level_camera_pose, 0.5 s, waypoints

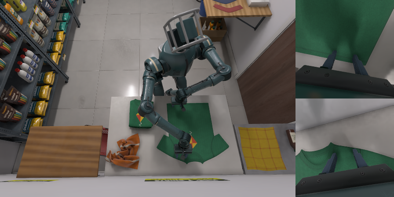R 210 1165 67, 0 90 -43, -100 0 -1, 50. L 208 1168 446, 0 100 0, -100 0 -2, 50. Base. Camera 1182, -2 92 40, 100 2 0
R552791267500590457400500499050 L552792361500600500400500498050 B500500500

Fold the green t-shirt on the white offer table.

R552792266500590457400499499041 L552793361500600501400500499045
